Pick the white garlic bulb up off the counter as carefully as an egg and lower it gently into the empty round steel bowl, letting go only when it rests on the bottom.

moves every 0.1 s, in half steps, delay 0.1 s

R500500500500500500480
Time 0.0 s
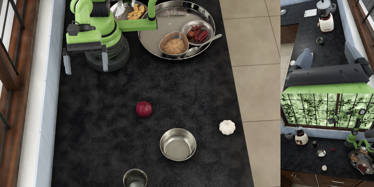C558 R451743424506551414400497492094

R507504500500498500500
R520512501503494501500
R544528502504486499500
R572544504506478501500
R594558506508472502500
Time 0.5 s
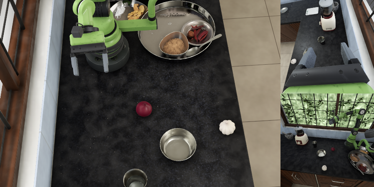C558 R457747424511552415401497485074

R611568506512468504500
R620572508513466506500
R625576509515464505500
R625578509516466506500
R625578509516466506500
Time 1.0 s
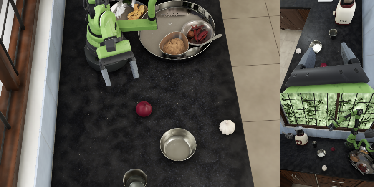C558 R480761425527560425407496464074

R625578509514468507500
R625578509514468507500
R625578509513470506500
R624578508513470506500
R622578509512470504500
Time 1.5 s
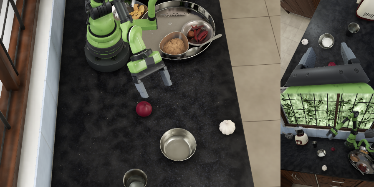C558 R505778427538569438417496444074

R621578507509470503500
R621578507507470503500
R621580507506470501500
R621580507504470499500
R620582505502470496500
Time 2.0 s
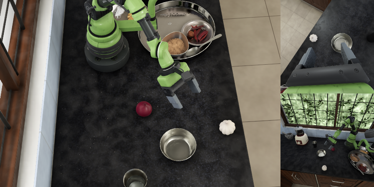C558 R529794428547574451430498429074

R619582504501470494500
R618584502500470493500
R608580501499472491500
R593574499496474491500
R570562498496480491500
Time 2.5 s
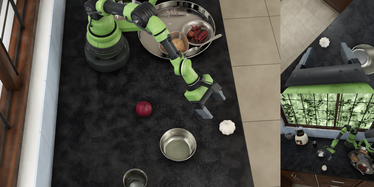C558 R551811429558572462445500416074

R548548497496484493500
R528532496497490495500
R515516497
hold
hold
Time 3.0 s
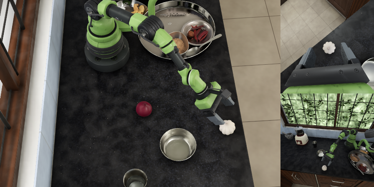C558 R558818428563569465452500412074

hold
hold
R503508498
R507520496
R513542491499500498500
R521560489
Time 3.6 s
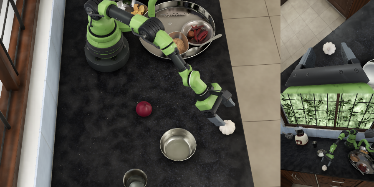C558 R559821428563569465452500412074

R525570486
R523570488499500498500
R520562490
R515552490499500498497
R510538493499500498496
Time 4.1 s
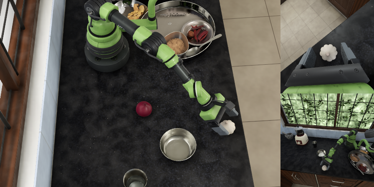C558 R563834425564568465452500412071

R505526497
R503514498500502500497
R502508499
R500504500500500500500
R500500500500500500497
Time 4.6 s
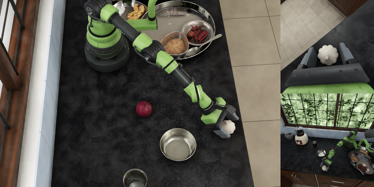C558 R564837425564568464451500413067

R500500500
R500500500500500500497
R500500500
R500500500500500500497
hold
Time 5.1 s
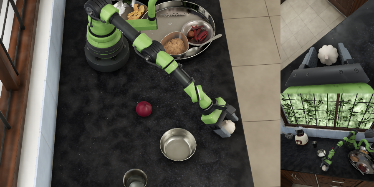C558 R564837425564568464451500413058

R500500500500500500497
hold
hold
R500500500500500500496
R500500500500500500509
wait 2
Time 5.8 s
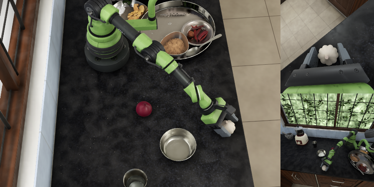C558 R564837425564568464451500413057

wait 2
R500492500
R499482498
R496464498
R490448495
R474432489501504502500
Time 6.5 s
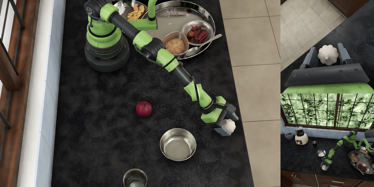C558 R563833425564568464452500413057

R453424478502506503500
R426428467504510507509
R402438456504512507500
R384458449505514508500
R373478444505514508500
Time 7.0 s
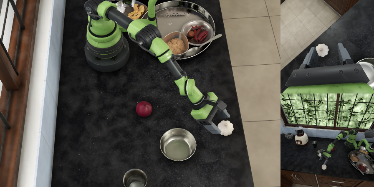C558 R549819418560571462446500416057

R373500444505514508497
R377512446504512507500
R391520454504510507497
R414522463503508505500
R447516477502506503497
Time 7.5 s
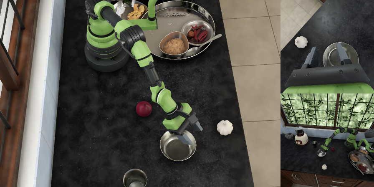C558 R526820407553574460439500420051

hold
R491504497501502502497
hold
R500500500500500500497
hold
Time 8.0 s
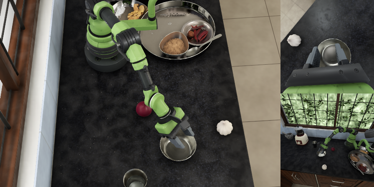C558 R522822406552575459438500421042

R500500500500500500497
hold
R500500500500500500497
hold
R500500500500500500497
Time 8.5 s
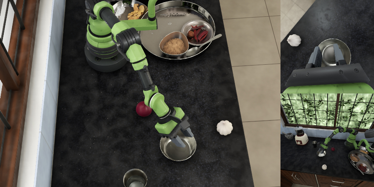C558 R522822406552575459438500421036

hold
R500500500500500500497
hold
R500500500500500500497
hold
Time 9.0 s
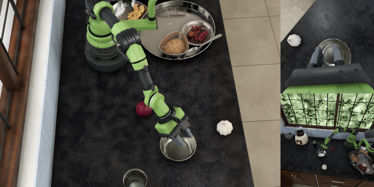C558 R522822406552575459438500421027

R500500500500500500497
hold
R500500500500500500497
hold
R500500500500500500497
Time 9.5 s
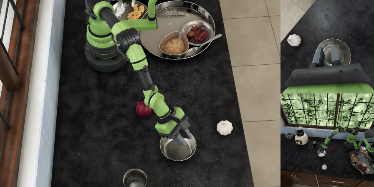C558 R522822406552575459438500421021

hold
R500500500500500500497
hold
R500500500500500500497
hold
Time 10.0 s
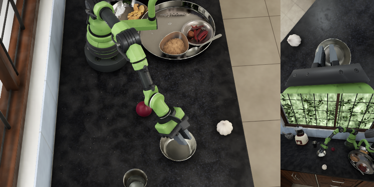C558 R522822406552575459438500421012

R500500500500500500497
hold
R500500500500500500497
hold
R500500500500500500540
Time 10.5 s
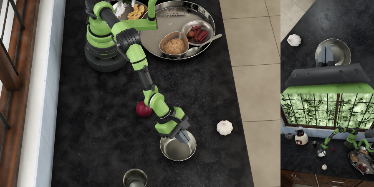C558 R522822406552575459438500421001

R507500503500500500540
R517498511500498500540
R536496522500496500540
R556494538499496498523
R578492550499494498500
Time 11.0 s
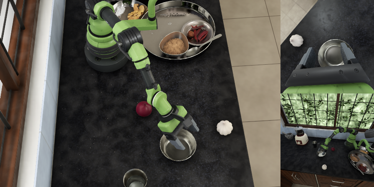C558 R526821408553575460439500421074

R592490562499492498500
R600488566499492498500
R604488568498492497500
R595488562498492497500
R583492554
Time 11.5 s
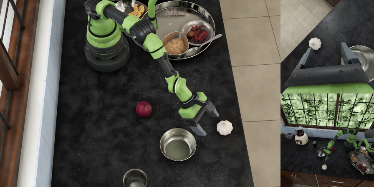C558 R546819422556574462444500417074

R564492540499494498500
R545494528
R528496518
hold
hold
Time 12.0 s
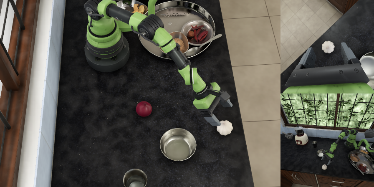C558 R556818428557573463446500416074

hold
hold
R503508498
R507520496
R513542491
R518560488
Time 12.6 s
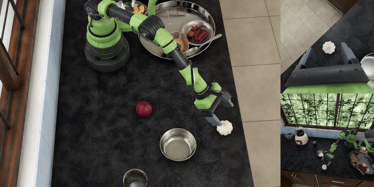C558 R556820427557573463446500416074

R523570488
R523570488
R520562490
R513552491500500500497
R510538493500500500496
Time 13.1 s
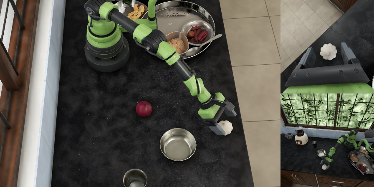C558 R560832425557573463446500416074

R505526497
R502514499500500500497
hold
R502502499
R500502500500500500497
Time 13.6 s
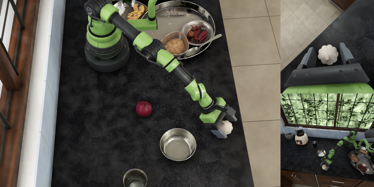C558 R561837425557573463446500416067

hold
R500500500500500500497
hold
R500500500500500500497
R500500500
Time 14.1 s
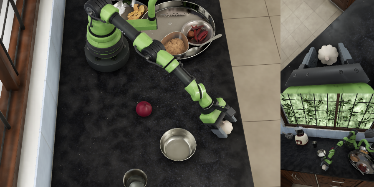C558 R561837425557573463446500416058

R500500500500500500497
hold
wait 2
R500492500
R499482498
R496466498
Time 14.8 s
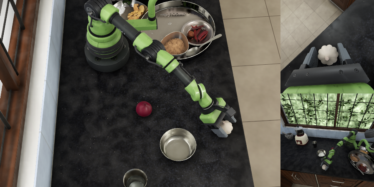C558 R561837425557573463446500416057

R491450494
R476434489500502500500
R459424481501504502500
R432426468502506503500
R408436457502508503500
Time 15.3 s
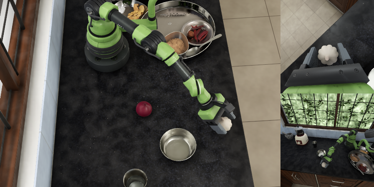C558 R557825422557574463445500417057

R388458449502508503500
R379478445502508503500
R376498445502508503500
R381510446502508503500
R396518453502508503500
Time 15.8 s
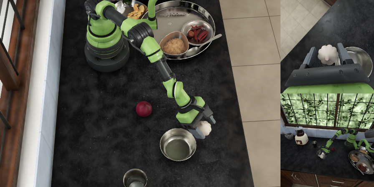C558 R538819413553575461441501419057

R414522460501506504500
R438522471
R456516481501504502500
R476510489
hold
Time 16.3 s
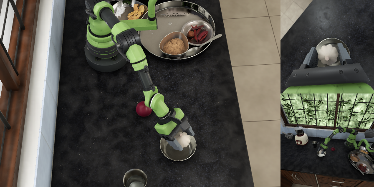C558 R520822405550576460438500422057

hold
hold
hold
R500510500
R500520500
R500538500
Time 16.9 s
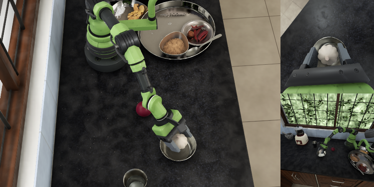C558 R520824405550577460437500422057

R500552500
R500558500
R500552500
R500540500
R500528500
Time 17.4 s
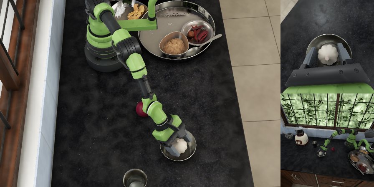C558 R520834405550577460437500422057

R500520500
R500514500
hold
R500506500
hold
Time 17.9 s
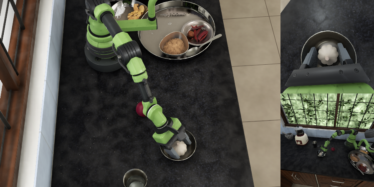C558 R519837405550577460437500422057

hold
R500504500500500500507
hold
R502504499
hold
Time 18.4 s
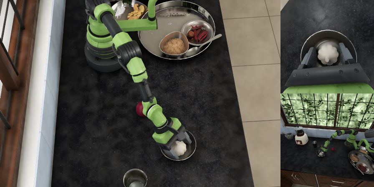C558 R519837405550577460437500422064

hold
R502494499
R502486499
R501468497
R501448497
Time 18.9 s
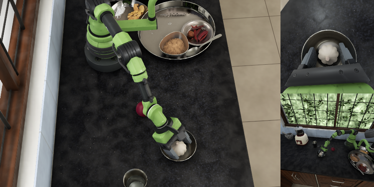C558 R519836405550577460437500422064

R498426501
R493410504
R486400511
R479396519500500500526
R470408524
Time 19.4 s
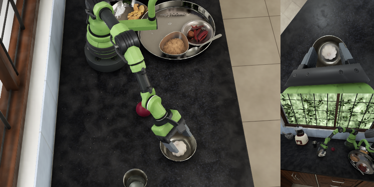C558 R518820406550577460437500422064

R466424529
R467448526
R475466521
R484482513
hold
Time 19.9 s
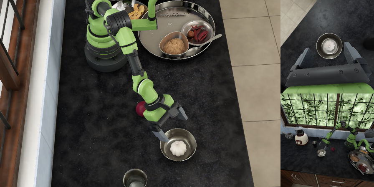C558 R512807411550577460437500422090

hold
hold
hold
hold
hold
